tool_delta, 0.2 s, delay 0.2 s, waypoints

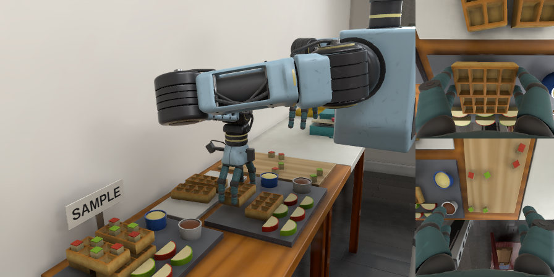R 293 290 1173, 0 100 0, 50 0 87, 112, tips 19 -71 128, 19 71 128, -19 71 128, -19 -72 128. L 64 424 953, 1 100 0, 51 0 86, 102, tips 19 60 132, 19 -59 132, -19 -59 132, -19 59 132. Base. Camera 1331, -1 28 96, 100 4 0

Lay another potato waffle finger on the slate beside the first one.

R500500500500500501500t500500500i500500500m500500500r500501500 L501500510500500502486t500497501i500506502m500506502r500494502 B501501500
